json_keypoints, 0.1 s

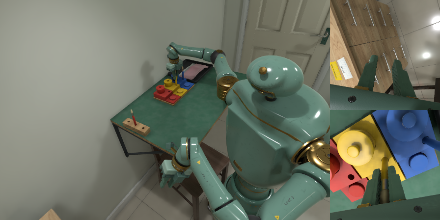R 142 -717 1064, 1 1 -100, -96 -27 -1, 12. L 516 6 1068, 50 -6 -86, -86 11 -50, 25. Base. Camera 590 390 1782, -22 -73 -65, -92 38 -12
{"right": {"points": [141.6, -718.1, 1183.6, 157.7, -713.2, 1063.7, 126.9, -721.8, 1063.5]}, "left": {"points": [455.9, 14.0, 1172.2, 496.2, 8.9, 1057.0, 535.2, 3.9, 1079.9]}, "base": [0.0, 0.0, 0.000]}

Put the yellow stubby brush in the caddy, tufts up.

{"right": {"points": [141.5, -717.6, 1176.3, 156.2, -713.0, 1056.4, 128.1, -720.8, 1056.2]}, "base": [0.1, 0.0, 0.000]}
